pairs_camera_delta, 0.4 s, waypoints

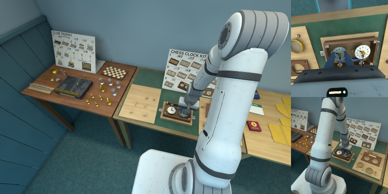R 251 98 810, 0 61 79, -96 -23 17, 30. Base. Camera 764, 0 -61 -79

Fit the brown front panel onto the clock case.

position x=+4 y=-6 z=-8 grip=+4
